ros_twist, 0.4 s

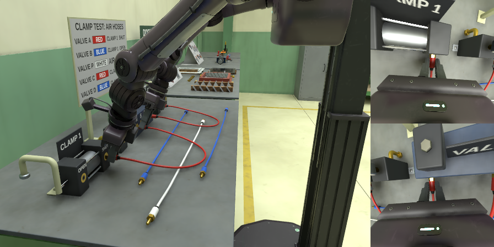R 569 90 47, 35 25 -90, 1 -96 -26, 14. L 569 346 46, 36 -24 -90, 0 -97 26, 14. Base. Camera 239 1004 382, 18 -93 -32, -98 -19 0

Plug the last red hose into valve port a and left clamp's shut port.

right_twist: {linear: {x: 0.013, y: 0.000, z: 0.003}, angular: {x: 0.01, y: -0.01, z: -0.01}}
right_gripper: {position: 0.028}
left_twist: {linear: {x: 0.013, y: 0.000, z: 0.003}, angular: {x: 0.00, y: 0.01, z: -0.01}}
left_gripper: {position: 0.028}
cmd_vel: {linear: {x: -0.001, y: 0.000}, angular: {z: 0.002}}
